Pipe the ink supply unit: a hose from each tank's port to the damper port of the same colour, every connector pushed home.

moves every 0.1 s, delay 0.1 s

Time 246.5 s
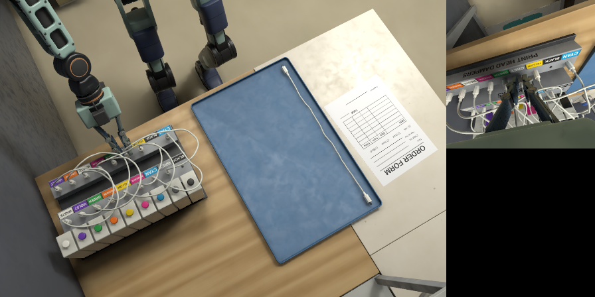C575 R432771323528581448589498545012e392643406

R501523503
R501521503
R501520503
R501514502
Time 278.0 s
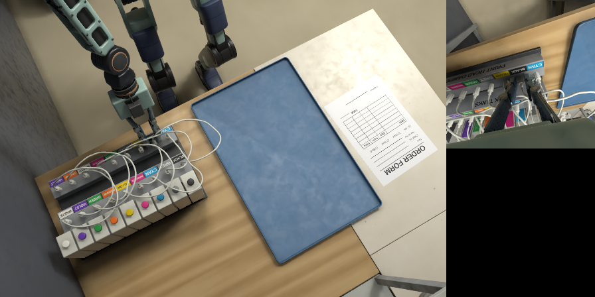C575 R451771332521589459589500545021e413630392

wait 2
R498491503
R496480507
R493467513502500501500
R491458518505500503500
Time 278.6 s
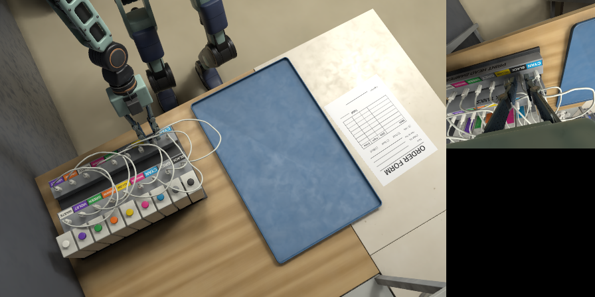C575 R450765334521589459589500545021e416622398

R490458520510500505500
R489461519514500507500
R483459512512500506500e557466518
R476456505508500504540e535475524
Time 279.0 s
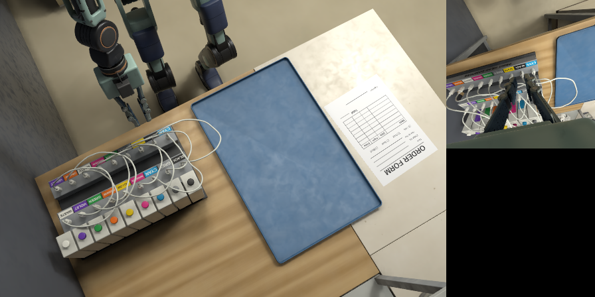C575 R445747342513595473589500545021e438603407

R469457497501500500540
R466460490495500498540
R467465488492500496540
R471469489492500496540
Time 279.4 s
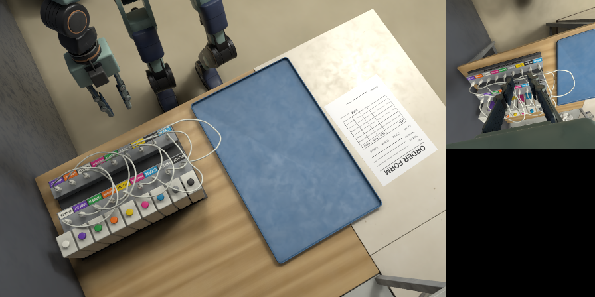C575 R432729340514595472589500545050e437597419

R479478491494500497540
R487486494496500498540
R495494497498500499540
R499499499499500500539
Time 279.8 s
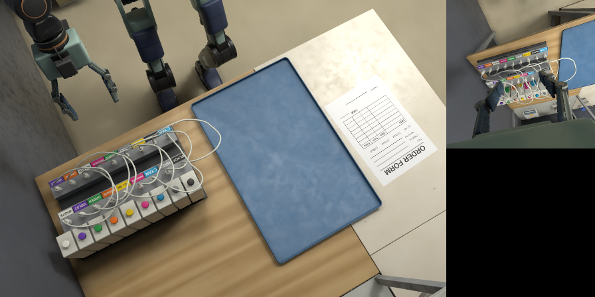C575 R424721337518592464589500545106e434597423

hold
hold
R500500500
hold
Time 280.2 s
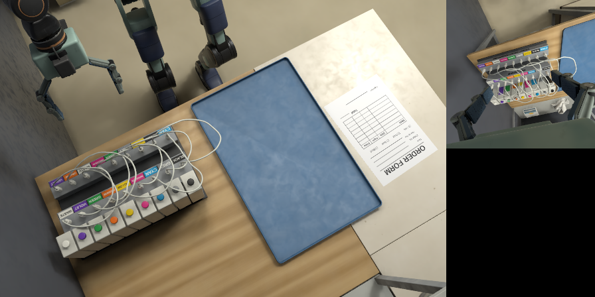C575 R424721337518592464589500545138e434597423

hold
hold
hold
hold
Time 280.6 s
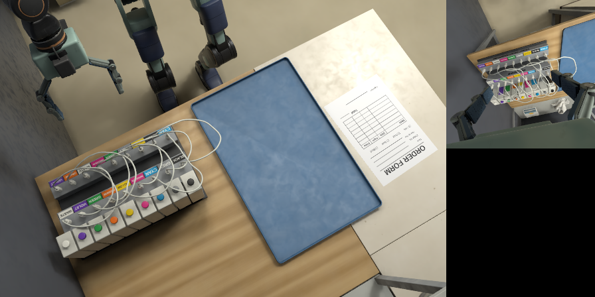C575 R424720337518592464589500545138e434597423

hold
hold
hold
hold
